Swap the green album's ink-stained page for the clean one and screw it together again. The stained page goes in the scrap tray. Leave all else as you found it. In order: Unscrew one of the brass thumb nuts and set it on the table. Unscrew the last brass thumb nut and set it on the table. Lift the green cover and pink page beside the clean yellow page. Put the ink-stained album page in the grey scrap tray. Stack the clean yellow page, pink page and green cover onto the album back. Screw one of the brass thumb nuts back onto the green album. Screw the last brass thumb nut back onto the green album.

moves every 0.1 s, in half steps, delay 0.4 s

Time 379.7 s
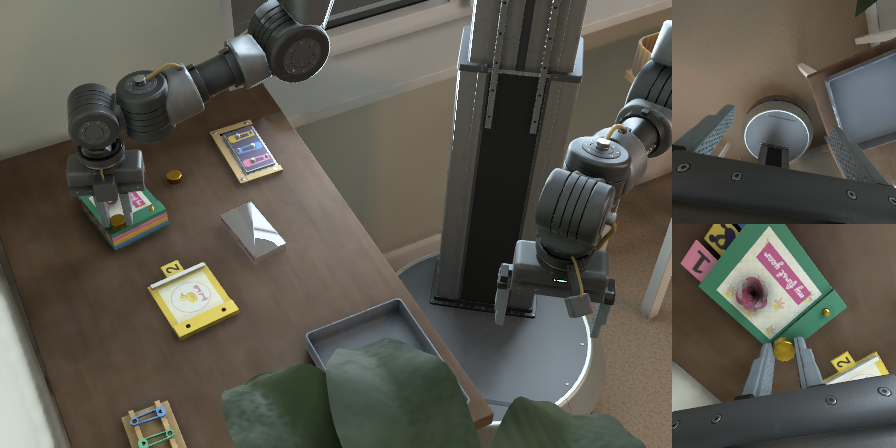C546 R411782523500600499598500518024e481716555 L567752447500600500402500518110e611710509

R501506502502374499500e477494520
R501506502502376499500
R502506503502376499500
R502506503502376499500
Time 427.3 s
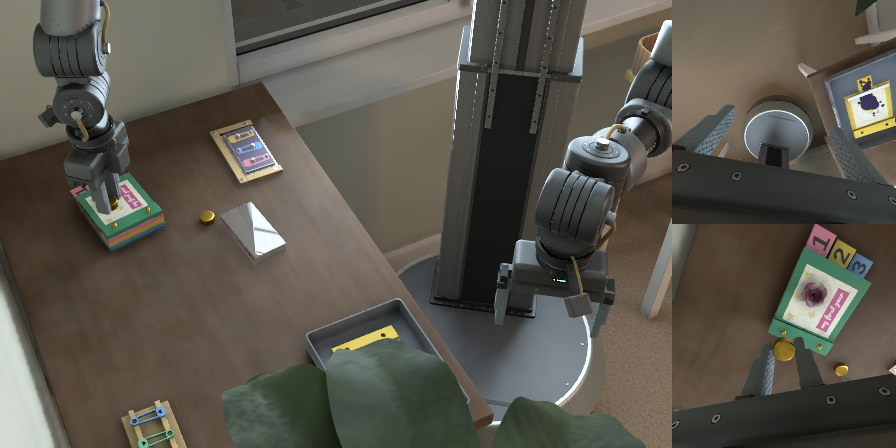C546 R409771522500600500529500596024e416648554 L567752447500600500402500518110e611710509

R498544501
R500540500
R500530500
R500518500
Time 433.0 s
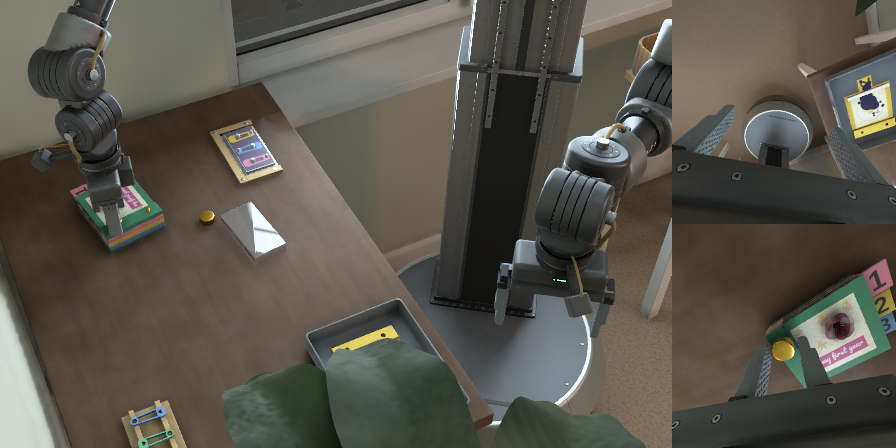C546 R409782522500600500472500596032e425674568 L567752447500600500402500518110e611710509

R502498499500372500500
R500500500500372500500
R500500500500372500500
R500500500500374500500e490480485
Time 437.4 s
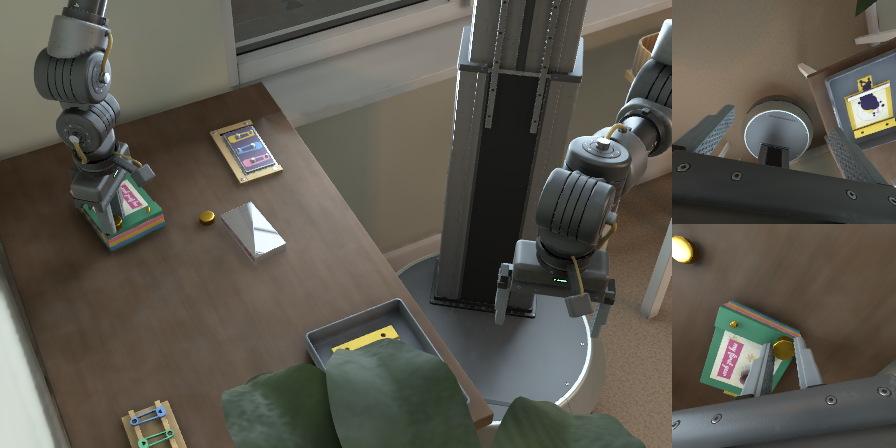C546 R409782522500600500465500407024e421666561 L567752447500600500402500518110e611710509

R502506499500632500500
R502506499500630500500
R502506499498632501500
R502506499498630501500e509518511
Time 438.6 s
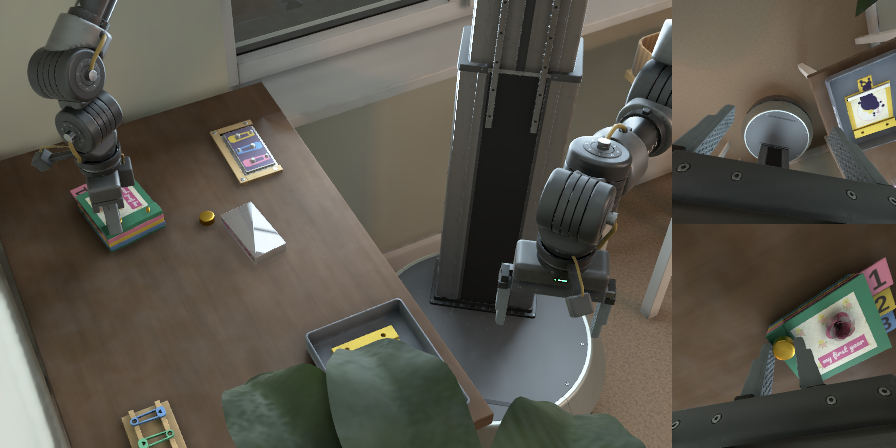C546 R409782522500600500484500599024e426676568 L567752447500600500402500518110e611710509

hold
R500504500
R500500500500502500510
R500500500500502500508
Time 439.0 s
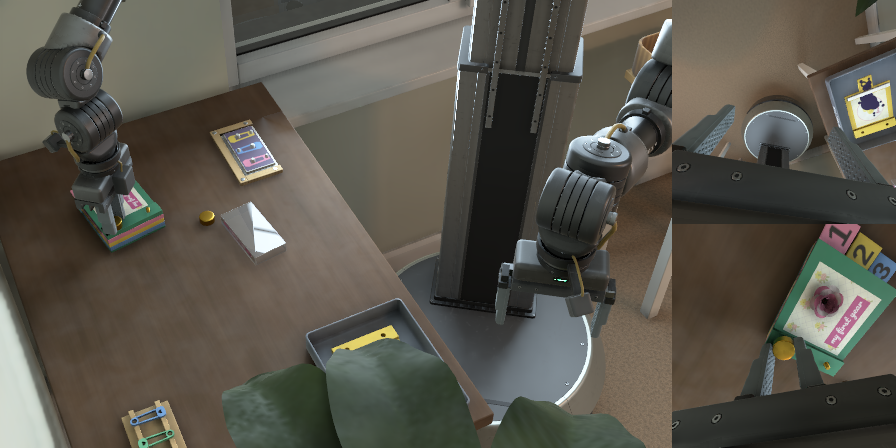C546 R409782522500600500524500597024e428678569 L567752447500600500402500518110e611710509

hold
hold
R503500501500494500500
R501500502500470500500
R500498500500440500500
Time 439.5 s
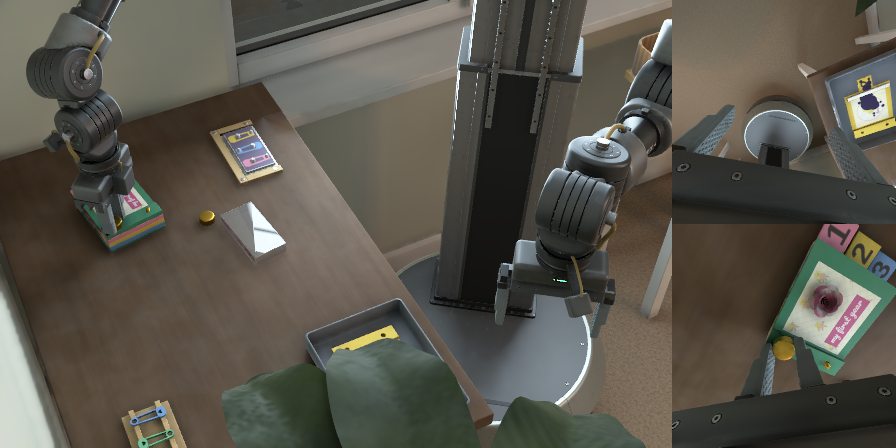C546 R409782522500600500525500597027e428678569 L567752447500600500402500518110e611710509

R499498498500408500500
R500498500500386500500
R500498500499374498500
R501500502500370500500e484474486
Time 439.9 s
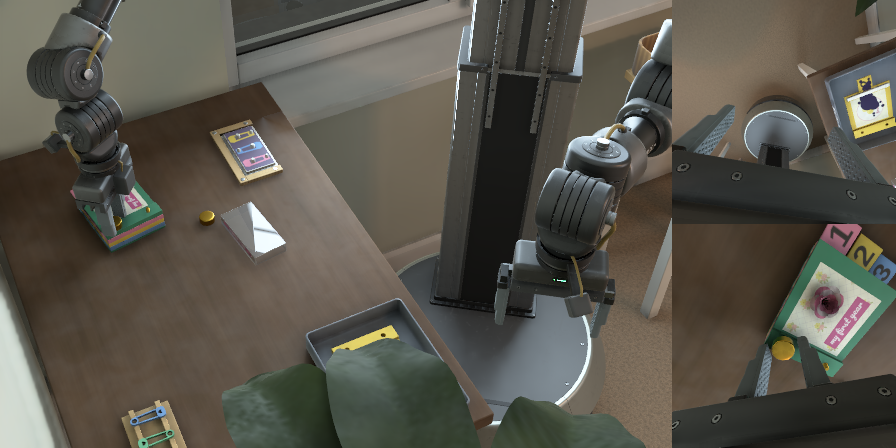C546 R409782522500600500518500598032e428678569 L567752447500600500402500518110e611710509

R500498500500372500500
R500500500500372500500
R500498500500372500500
R500500500500372500500
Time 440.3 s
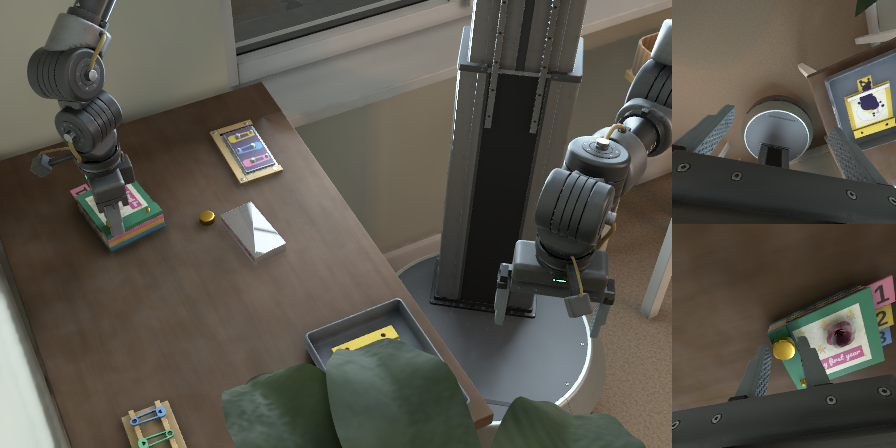C546 R409782522500600500450500586032e425674567 L567752447500600500402500518110e611710509

R502500499500372500500
R500500500500372500500
R500498500500372500500
R500498500500370500500
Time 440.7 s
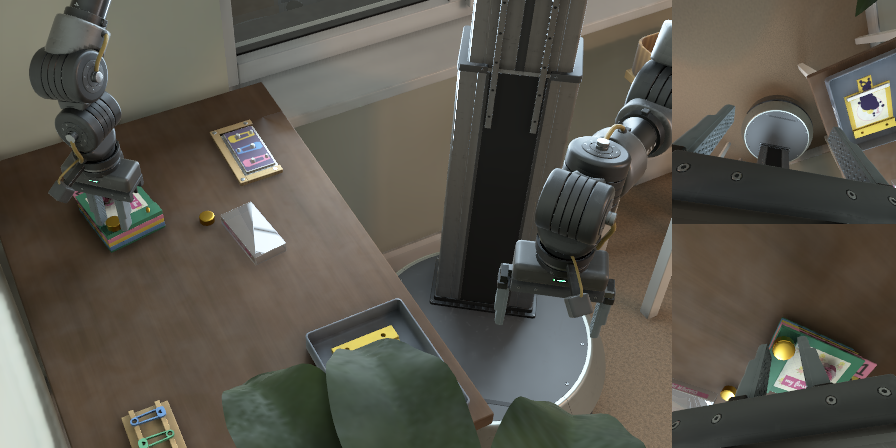C546 R409782522500600500401500517032e423670565 L567752447500600500402500518110e611710509

R502500499500370500500
R502500499500372500500
R500500500500370500500
R500500500500370500500
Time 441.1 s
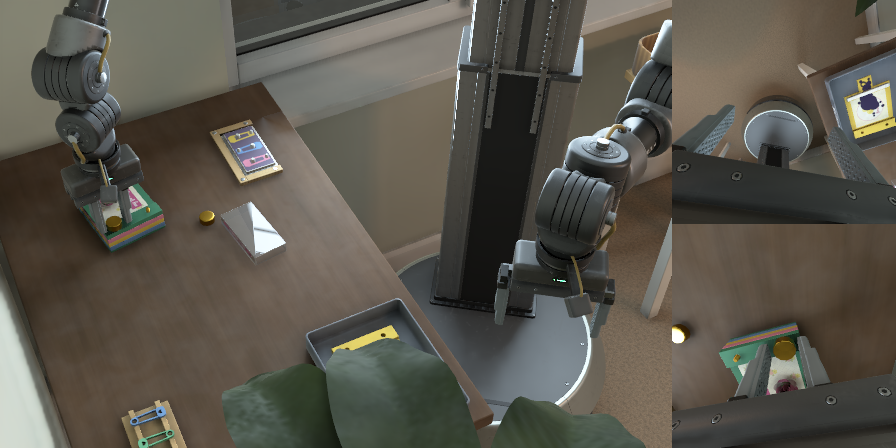C546 R409782522500600500423500436032e422667563 L567752447500600500402500518110e611710509

R501500502500370500500e495482484
R500498500500372500500
R500498500500372500500
R500500500500372500500
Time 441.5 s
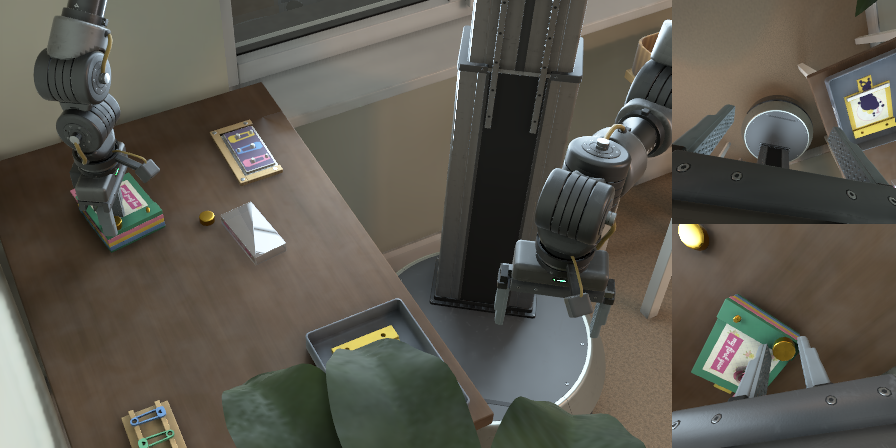C546 R409782522500600500500500400032e421665560 L567752447500600500402500518110e611710509

R501500502500370500500
R501500502500370500500
R500500500500370500500
R500500500500376500500
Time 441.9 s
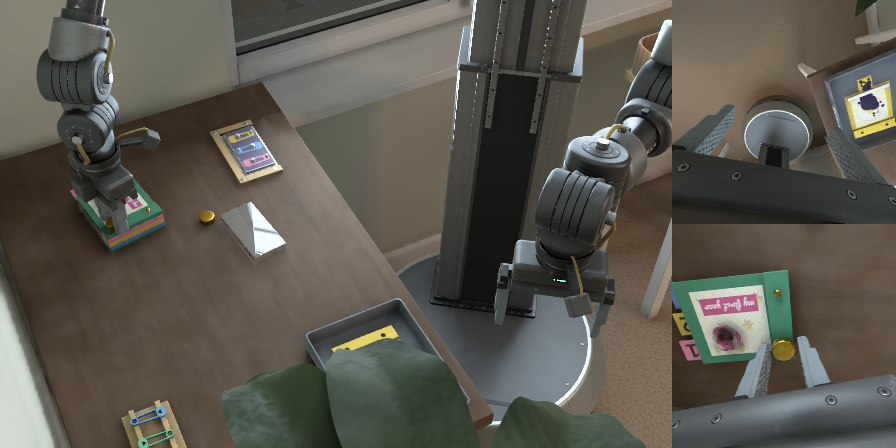C546 R409782522500600500576500435032e420662557 L567752447500600500402500518110e611710509

R500498500500392500500
R500498500500412500483
R500498500499448498500
hold
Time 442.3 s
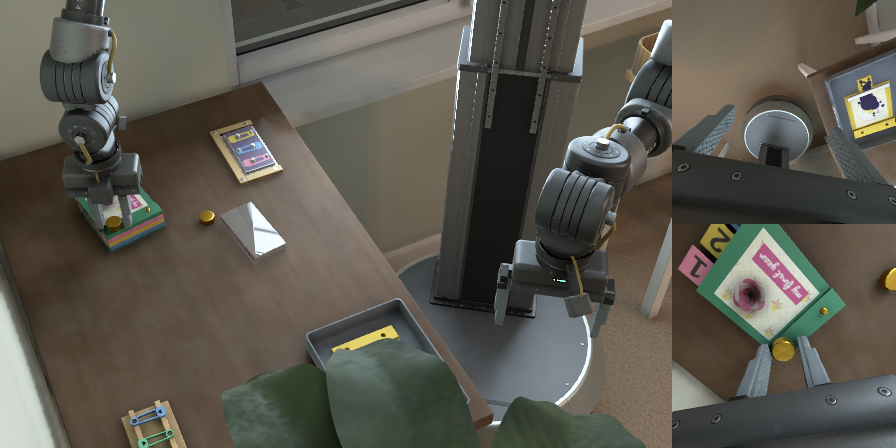C546 R409782522500600500598500518032e420660555 L567752447500600500402500518110e611710509

R500500500
R500500500500506500500
R500504500500530500500
R500506500500560500500
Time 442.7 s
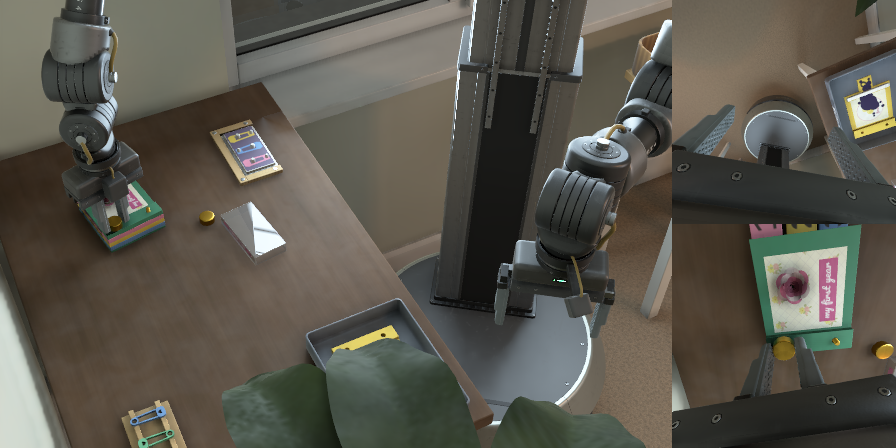C546 R409782522500600500571500570025e419659553 L567752447500600500402500518110e611710509

R500508500500592500500
R500508500500614500500
R500508500500628500500
R500508500500632500500e504512507
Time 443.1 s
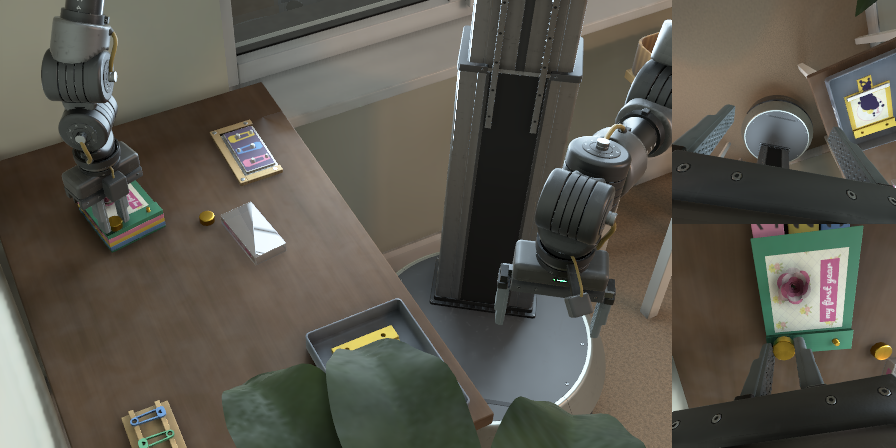C546 R409782522500600500574500567024e419659553 L567752447500600500402500518110e611710509

R500508500500630500500
R500508500500630500500
R500508500500630500500
R500508500500632500500
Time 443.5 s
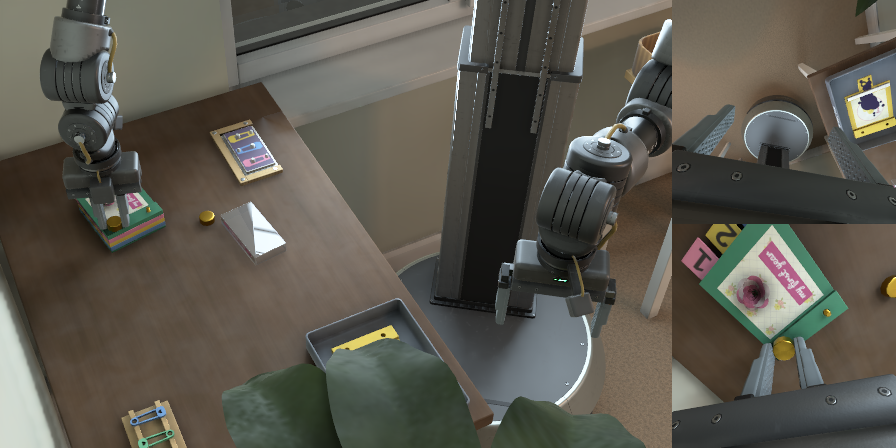C546 R409782522500600500600500503024e420661556 L567752447500600500402500518110e611710509

R500508500499632498500
R500508500499632498500
R500508500500630500500
R500508500500632500500
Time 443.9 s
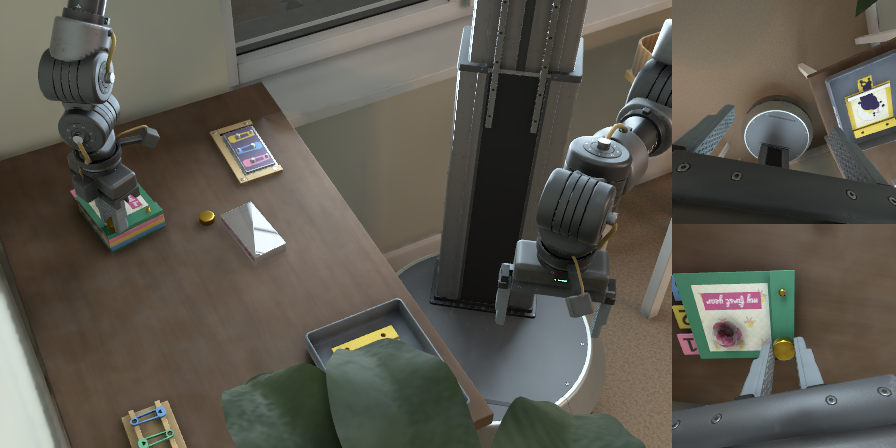C546 R409782522500600500567500426024e420663558 L567752447500600500402500518110e611710510

R500508500500632500500
R500508500500630500500
R500508500500630500500
R500508500500630500500e507516507
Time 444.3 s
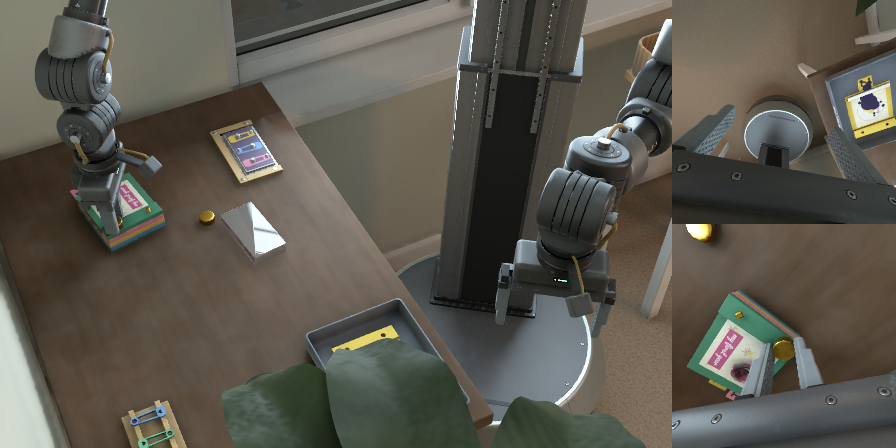C546 R409782522500600500486500401024e421666560 L567752447500600500402500518110e611710510

R500508500500632500500
R500508500500632500500
R500508500500632500500
R500508500500630500500
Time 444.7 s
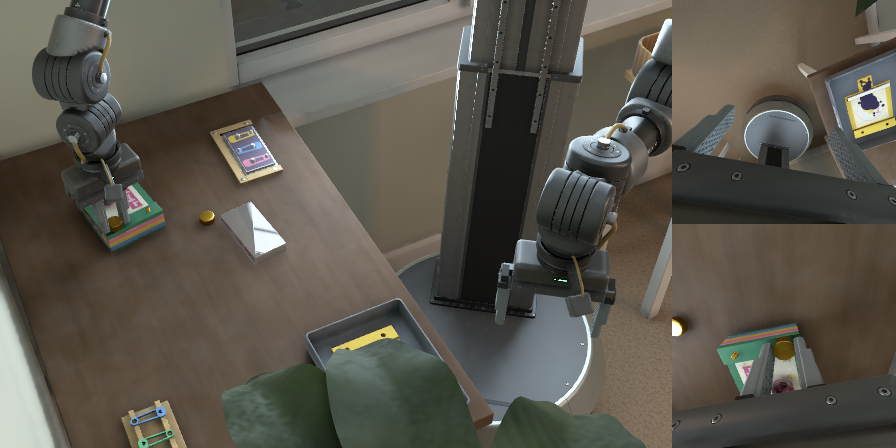C546 R409782522500600500415500447024e423669563 L567752447500600500402500518110e611710509

R501508502498632501500
R501508502498632501500
R501508502500632500500
R500508500499628498500
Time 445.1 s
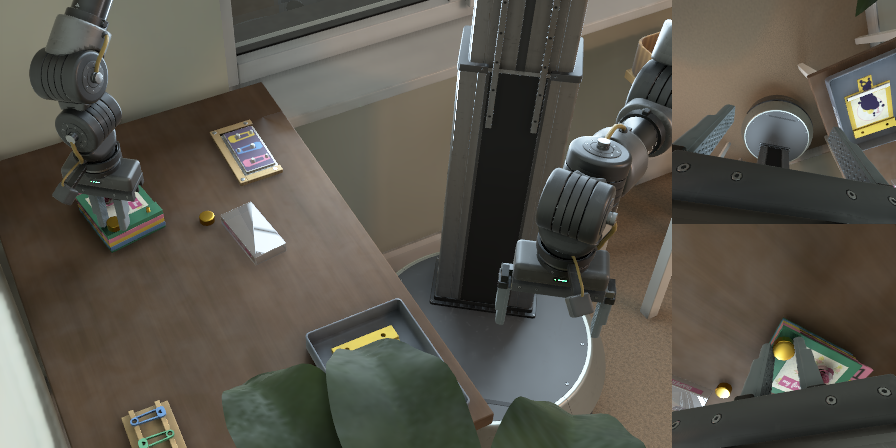C546 R409782522500600500405500531024e424672565 L567752447500600500402500518110e611710509

R500508500499610498500e513520506
R500508500499588498500e510514505
R500508500500554500500
hold
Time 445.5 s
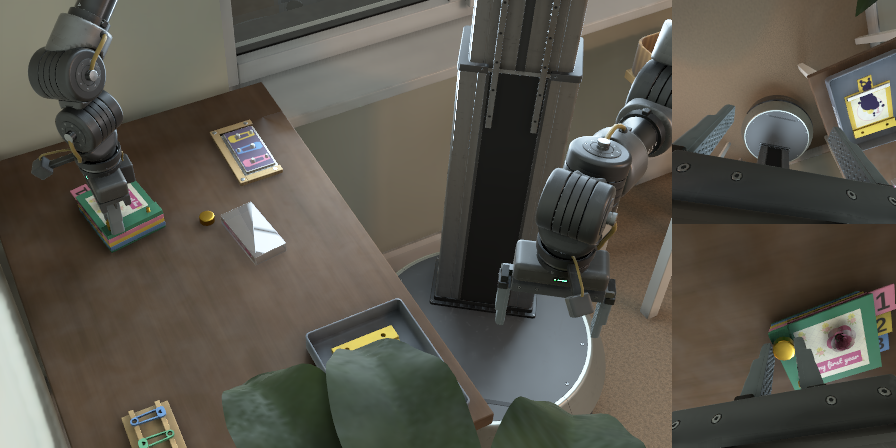C546 R409782522499600500463500593024e426676568 L567752447500600500402500518110e611710509

hold
hold
R501504502
R501502502500502500510
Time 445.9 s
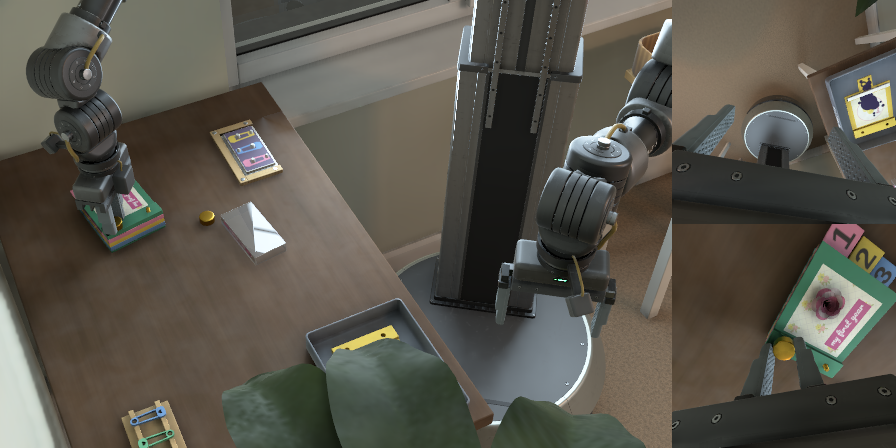C546 R409782522500600500522500597024e428678569 L567752447500600500402500518110e611710509

R500500500500502500508
hold
hold
R503500501500494500500
R503498501500470500500
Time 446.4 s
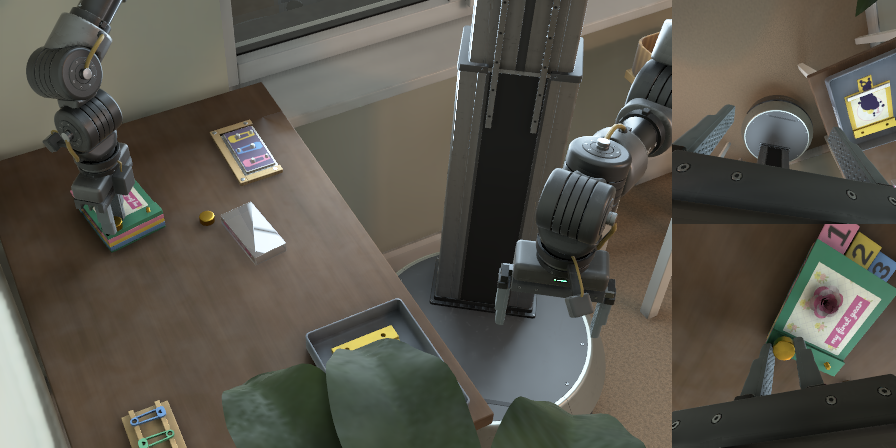C546 R409782522500600500525500597024e428678569 L567752447500600500402500518110e611710509

R502496499500442500500
R502494499500410500500
R502494499500386500500
R500496500500374500500
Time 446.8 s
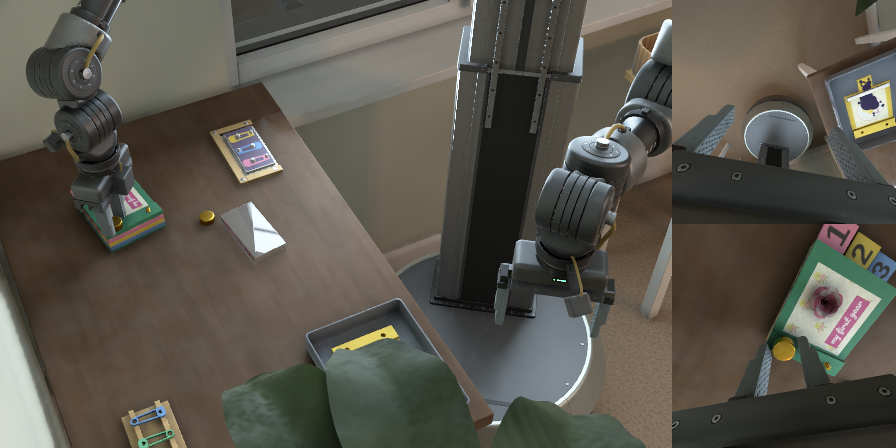C546 R409782522500600500524500597032e428678569 L567752447500600500402500518110e611710509

R500498500500374500500
R500500500500372500500
R501500502500372500500
R500500500500372500500
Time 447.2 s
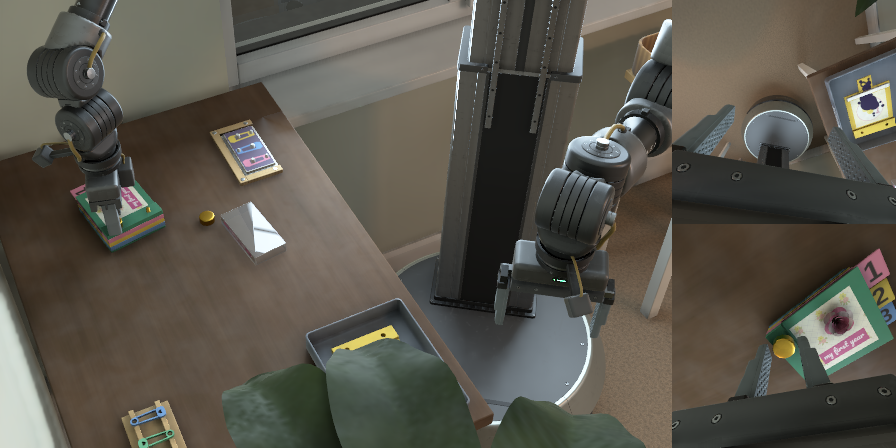C546 R409782522500600500470500595032e426675569 L567752447500600500402500518110e611710509

R499498503500374500500
R500498500500372500500
R502500499500376500500e492480484
R500500500500392500500
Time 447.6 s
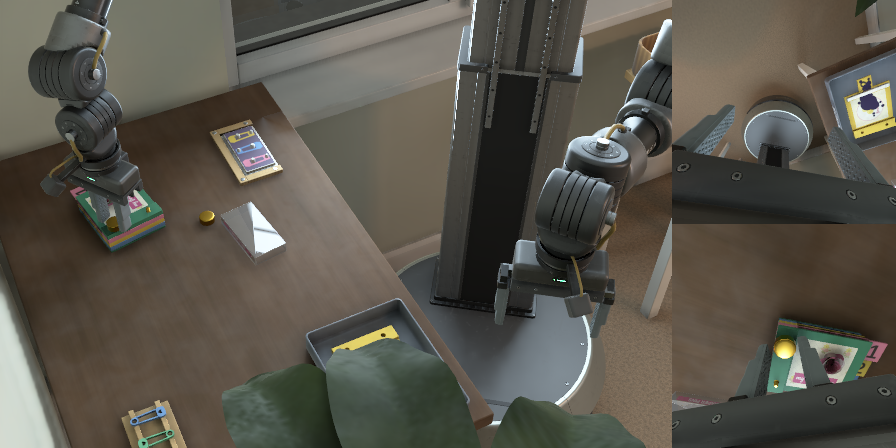C546 R409781522500600500408500539032e424672566 L567752447500600500402500518110e611710509

R500500500500414500483
R501500502500448500500
R502500499500478500500
hold
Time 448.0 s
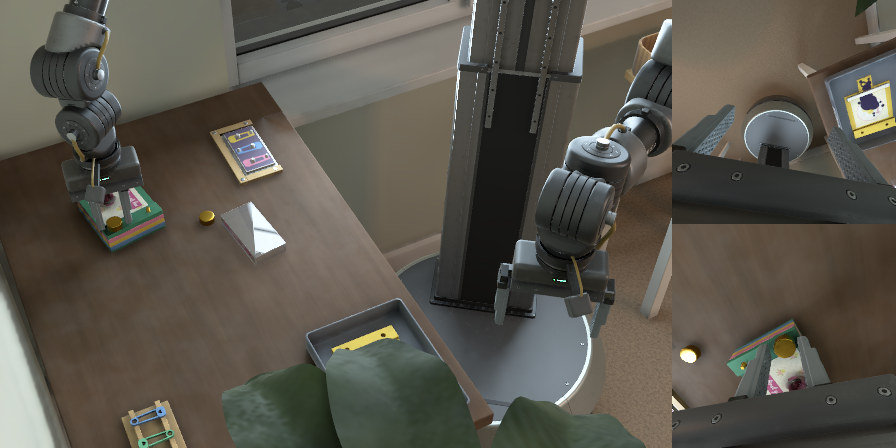C546 R409781522500600500410500457032e422668564 L567752447500600500402500518110e611710509

R500500500500504500500
R500502500500528500500
R500506500500556500500
R500506500500582500500
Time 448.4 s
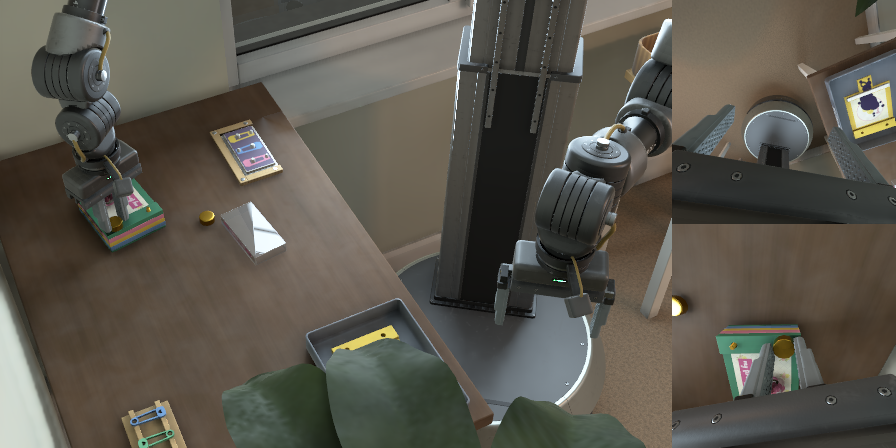C546 R409781522500600500435500424024e422667563 L567752447500600500402500518110e611710510

R500506500500596500500
R500506500500604500500
R500506500500606500500
R500508500500608500500
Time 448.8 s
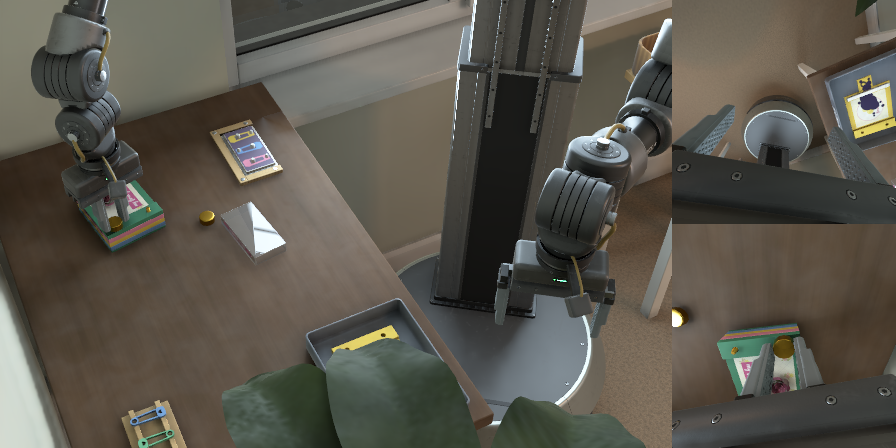C546 R409781522500600500423500437024e422667563 L567752447500600500402500518110e611710510

R500510500500606500500
R500512500500596500500
R500514500500582500500
R501514502500568500500
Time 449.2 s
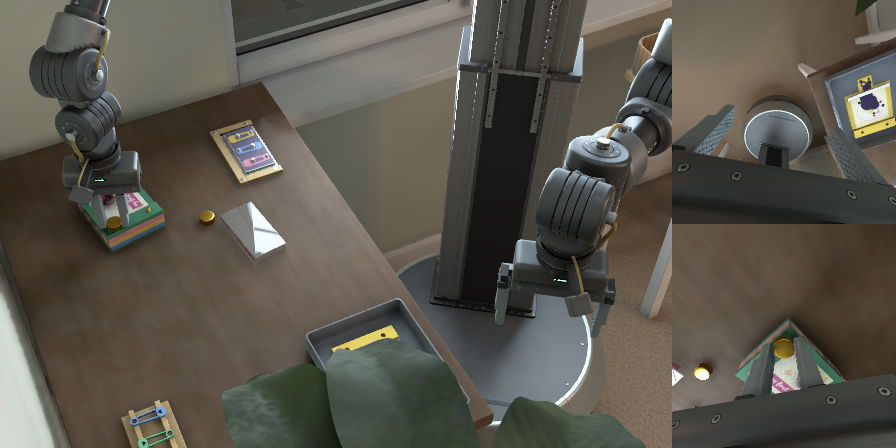C546 R409781522500600500400500498024e423670565 L567752447500600500402500518110e611710510

R501516502500556500500e506512501
R501516502500536500500
hold
hold
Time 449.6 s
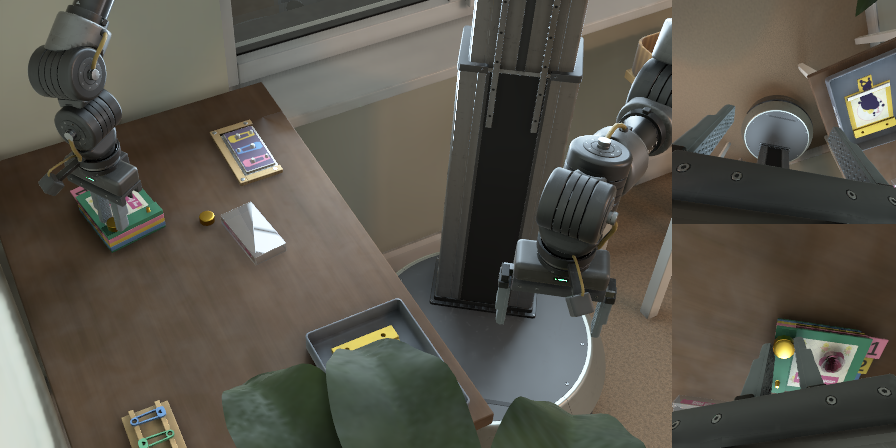C546 R409782522500600500418500558024e425673567 L567752447500600500402500518110e611710510

hold
R501508502
R501502502501502497520
R501500502
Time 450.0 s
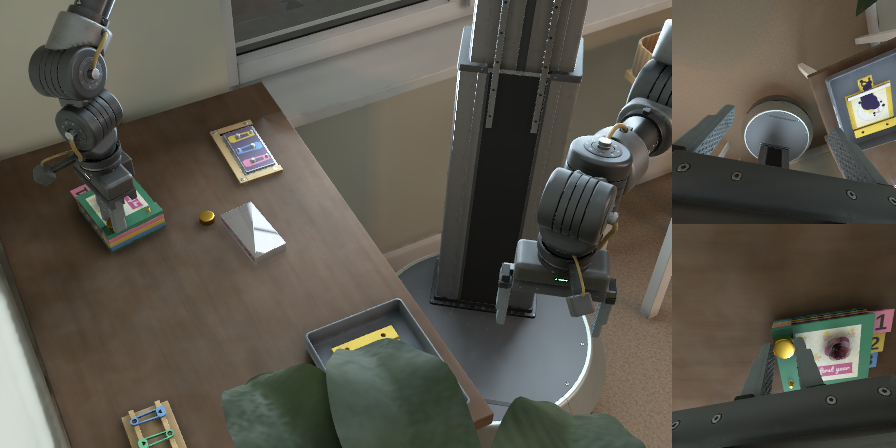C546 R409782522499600500435500576024e425674567 L567752447500600500402500518110e611710510

hold
hold
R503498501500498500500
R503494501500488500500
R506488501500472500500
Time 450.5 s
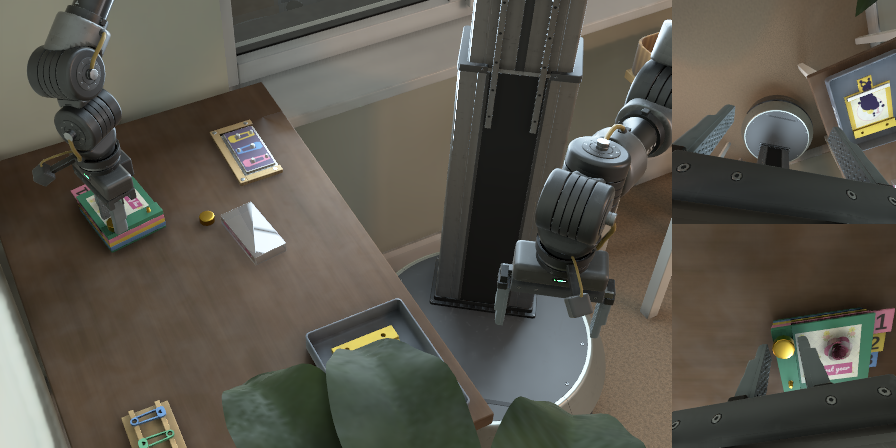C546 R409782522500600500436500577040e425673567 L567752447500600500402500518110e611710509

R515480505500446500500
R528476510500422500500
R548478519498406501500
R567486526498400501500
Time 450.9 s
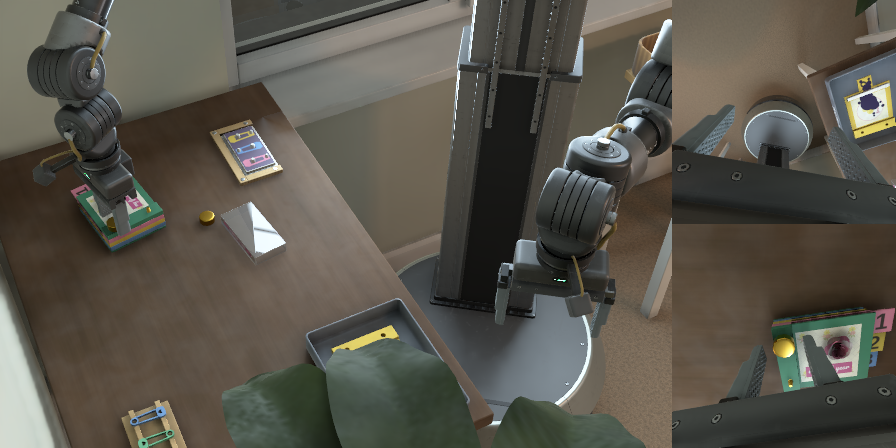C546 R410781522500600500434500575044e425673567 L567752447500600500402500518110e611710509

R582494531500396500500
R586500530500394500500
R586502530500394500500
R583504530500396500500
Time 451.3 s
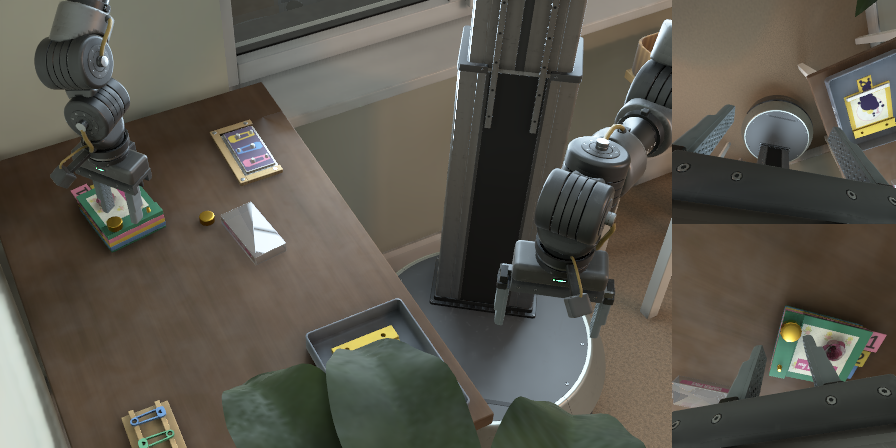C546 R414777524500600500407500537044e422668571 L567752447500600500402500518110e611710509

R575510528502396499500
R560520523500396500500
R540534515500400500500
R524542508500408500500
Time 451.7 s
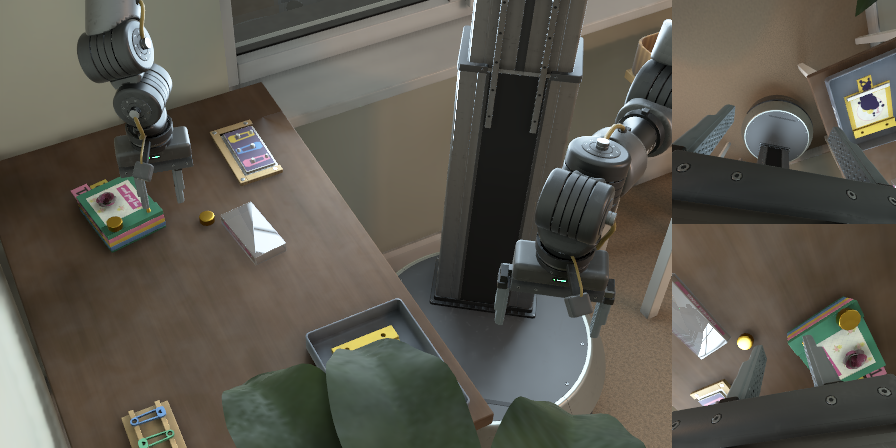C546 R430777530500600500405500468044e420664574 L567752447500600500402500518110e611710509

R510538501500428500500
R503528501500452500500
R501514502500476500500
hold
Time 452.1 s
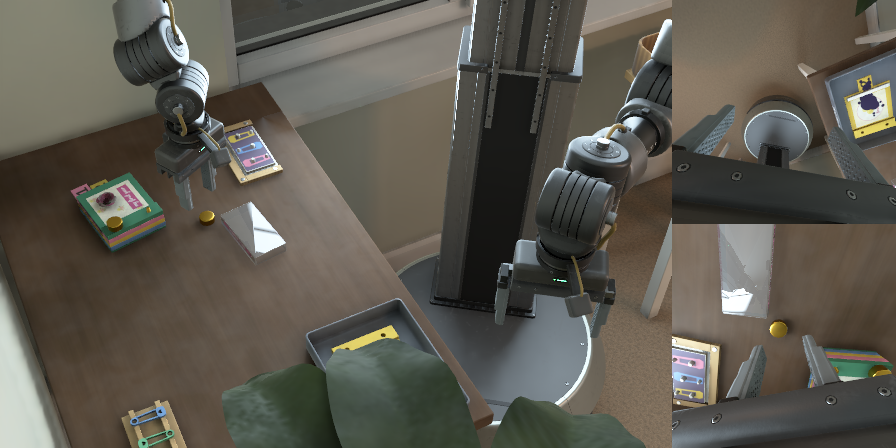C546 R443780535500600500448500414044e422667575 L567752447500600500402500518110e611710509

R502500499500498500500
hold
hold
R500506500
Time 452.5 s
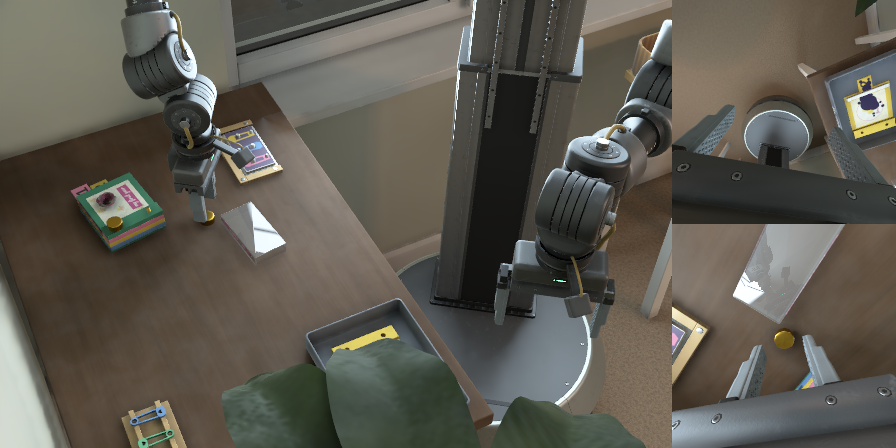C546 R444786535500600500483500402044e423671573 L567752447500600500402500518110e611710509

R500512500
R500522500
R500526500500498500500
R500524500
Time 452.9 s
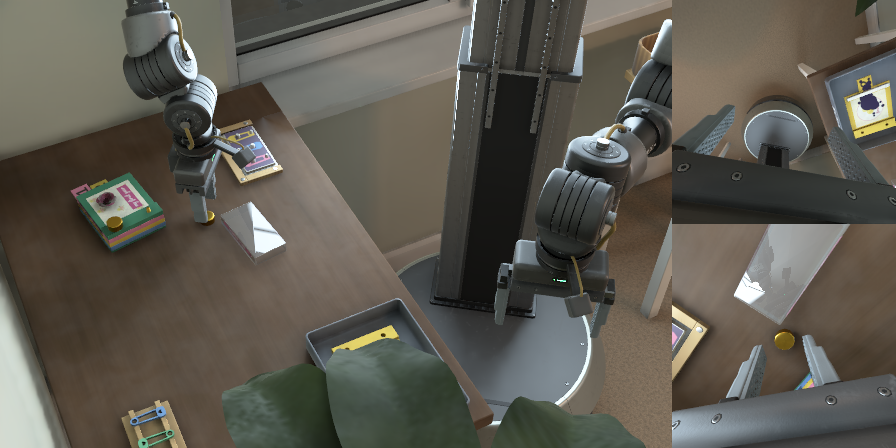C546 R444786535500600500484500401044e423671573 L567752447500600500402500518110e611710509

R500518500
R500510500
hold
hold
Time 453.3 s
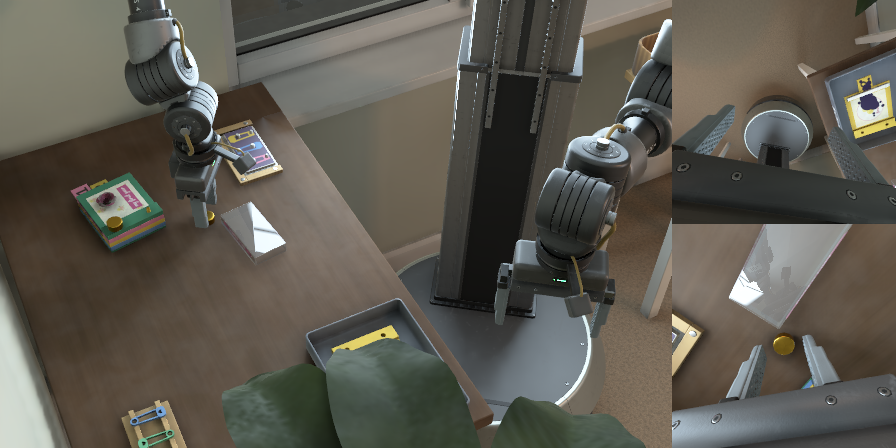C546 R444790535500600500484500401044e425673573 L567752447500600500402500518110e611710509

R501500502500500500471
hold
R500500500
hold
hold
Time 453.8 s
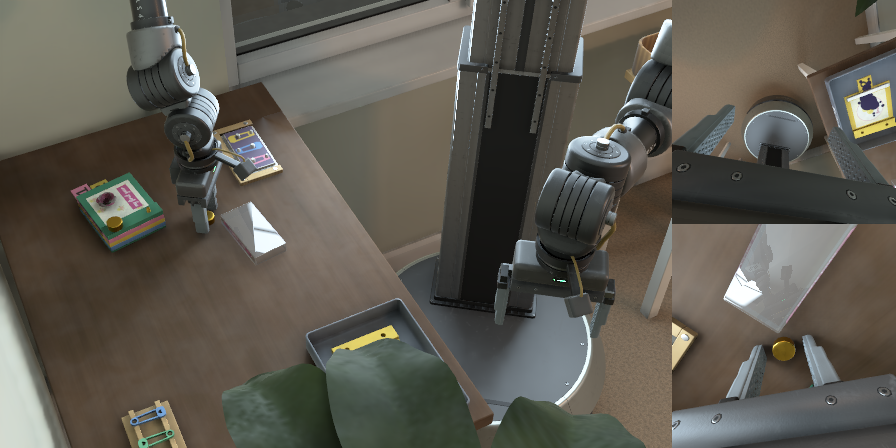C546 R444793535500600500484500401044e426675572 L567752447500600500402500518110e611710509

hold
hold
hold
R500494500500486500500
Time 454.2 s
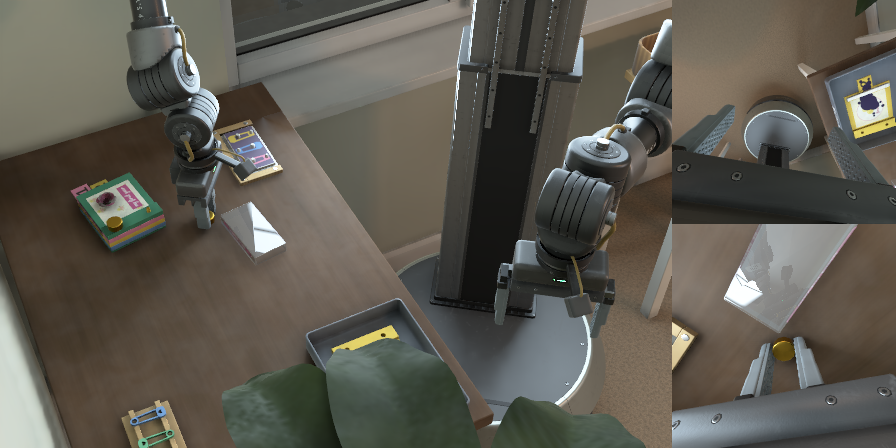C546 R444793535500600500484500401025e426675572 L567752447500600500402500518110e611710509

R500486500500466500500
R500476500500436500500
R500468500500412500500
R501462502500396500500e480462487
R500458500500390500500
R499458498500386500500
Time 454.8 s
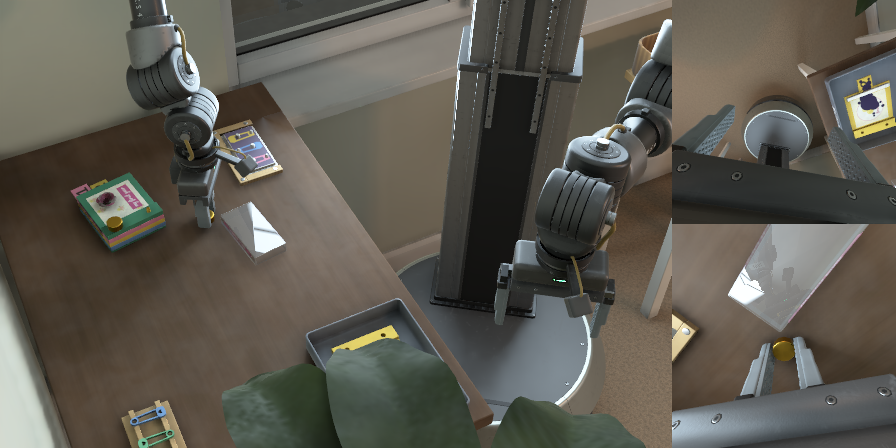C546 R444792535500600500494500400024e425674572 L567752447500600500402500518110e611710509

R496460498500388500500
R486462497500386500500
R479468497500386500500
R463474495500386500500
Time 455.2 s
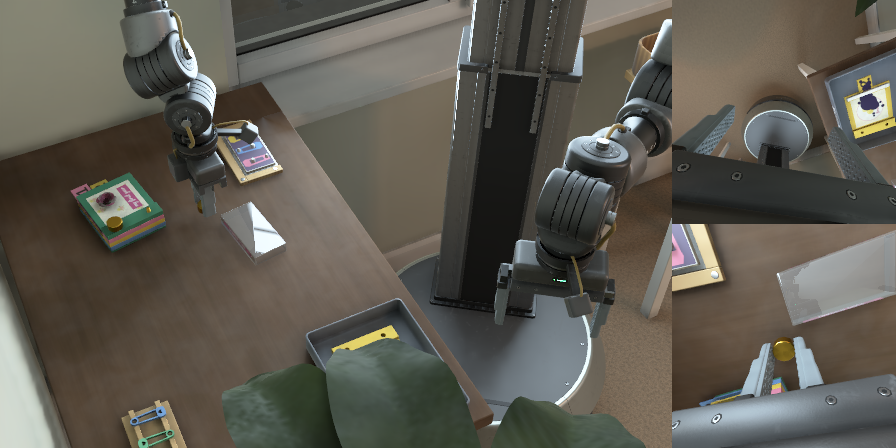C546 R444785535500600500556500417024e422667570 L567752447500600500402500518110e611710509

R452478493500386500500
R441480490500386500500
R440482491502384499500
R439484490500390500500
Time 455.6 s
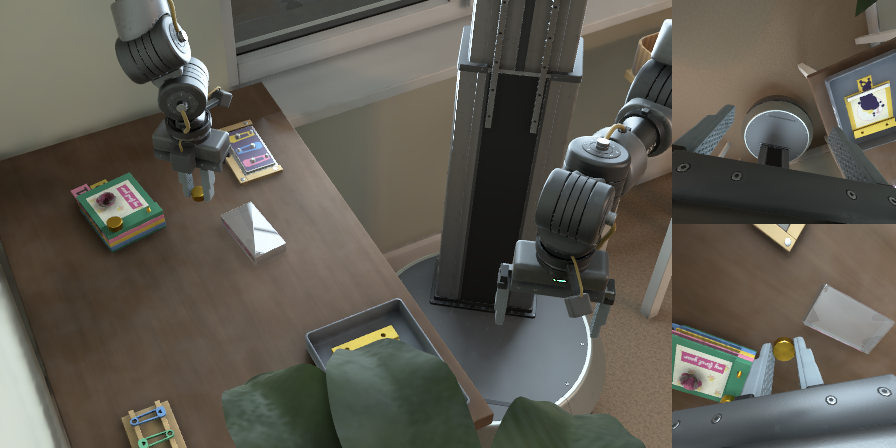C546 R442777534500600500598500479024e419661570 L567752447500600500402500518110e611710509

R443486489500396500500
R455490493500418500500
R471492495500446500500
R486496497500472500500
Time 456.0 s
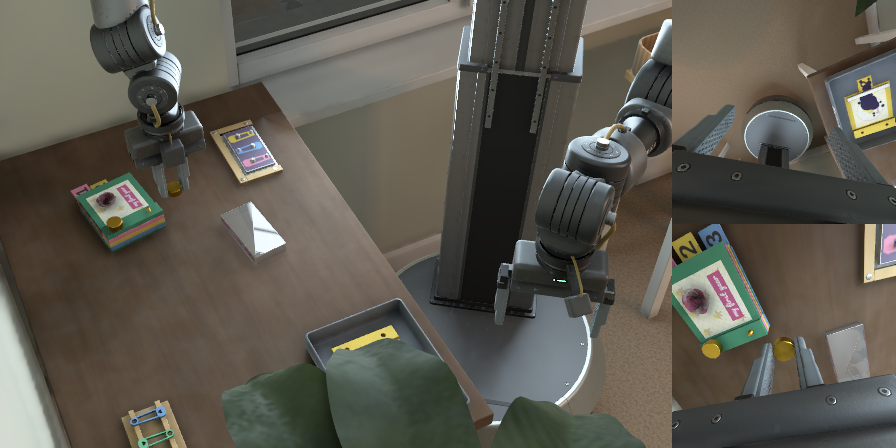C546 R431773533500600500585500553024e417655570 L567752447500600500402500518110e611710510

hold
hold
hold
R500506500500492500500
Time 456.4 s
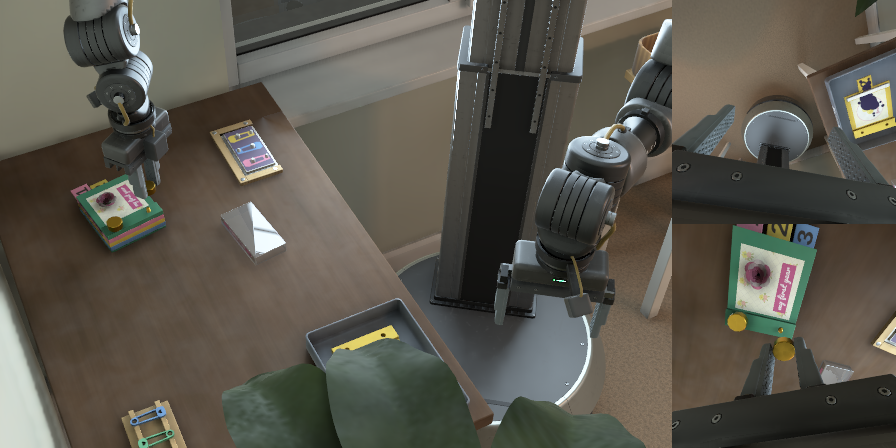C546 R422771531500600500543500590024e416653569 L567752447500600500402500518110e611710510

R500516500500484500500
R500532500500482500500
R500542500500486500500
R502544499
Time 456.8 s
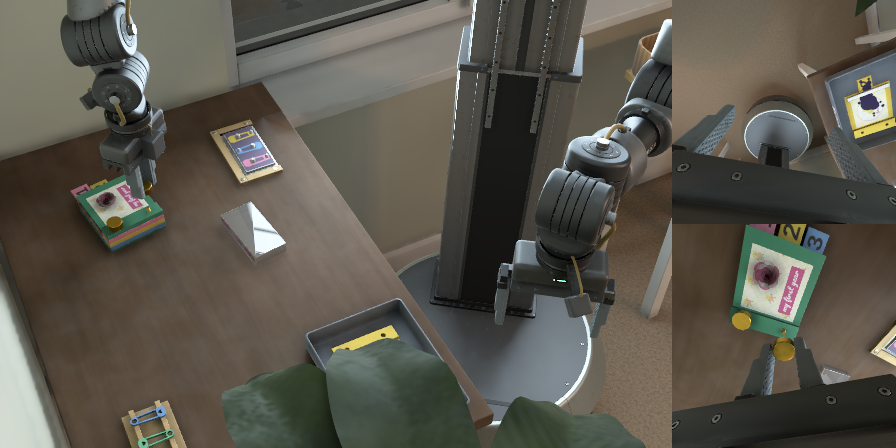C546 R422771531500600500538500592024e416652569 L567752447500600500402500518110e611710509

R500536500
R500524500
R501514502
hold
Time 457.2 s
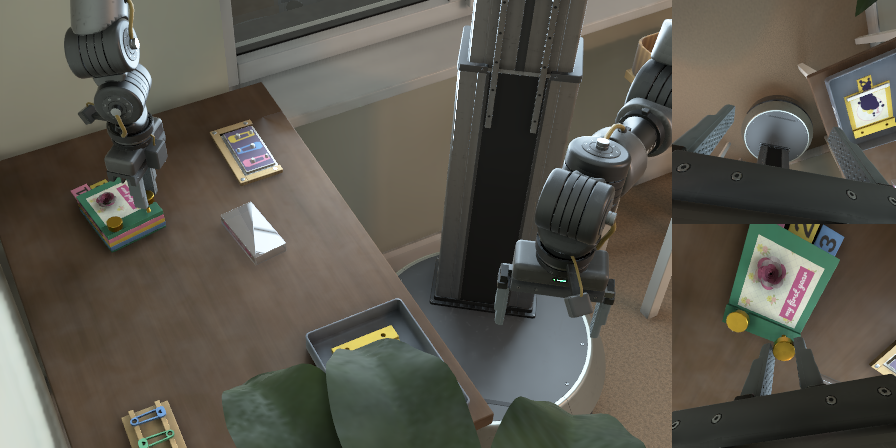C546 R421778531501600500528500596024e417656567 L567752447500600500402500518110e611710509

R502502499498498501500
hold
hold
R500504500500530500500
